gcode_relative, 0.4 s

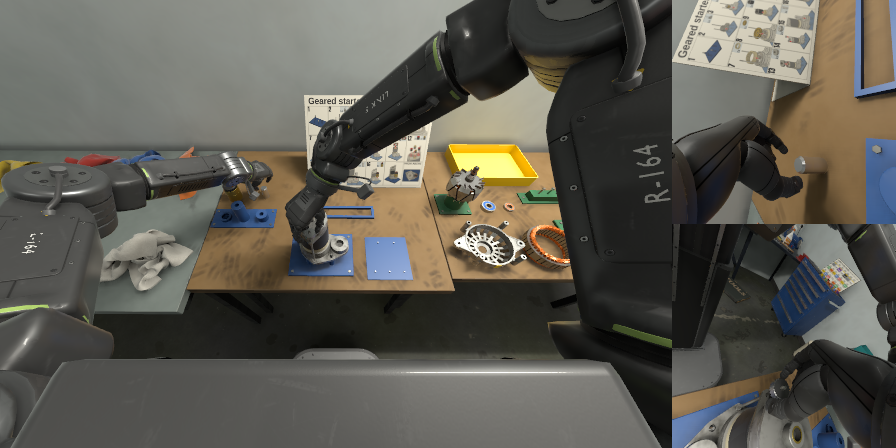R 382 60 206, 0 0 -100, -64 77 0, 18, tips 13 18 104, 13 61 105, 6 37 62, -8 34 55, -18 33 50. L 666 253 66, 23 29 -93, -79 62 0, 21, tips 13 -16 104, 13 -63 106, 5 -37 63, -8 -34 56, -18 -33 50. Base. Head 0 56. Camera 127 2 629, 56 0 -83, 0 -100 0

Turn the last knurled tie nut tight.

T1 G91 G1 X-0.4 Y-0.2 Z0.2 A0.0 B0.0 C0.0 S12.6
T1 M100 (thumb) 0.3 5.3 0.0
T1 M100 (index) 0.1 -4.3 0.0
T2 G91 G1 X-0.3 Y0.2 Z0.2 A0.0 B0.0 C0.0 S20.5
